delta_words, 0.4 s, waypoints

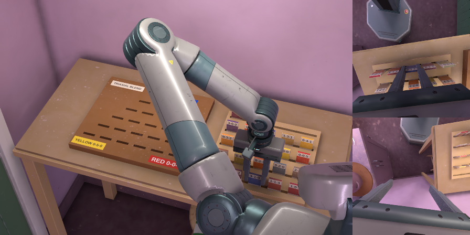R 644 1075 993, 0 100 0, -81 0 59, 128. L 182 1254 951, 0 100 0, -94 0 33, 37. Base. Camera 1316, -2 72 69, 100 3 0

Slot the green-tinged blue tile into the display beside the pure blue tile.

R right 0 L up 24 away 1 tipaway 0 close 9 B500500500
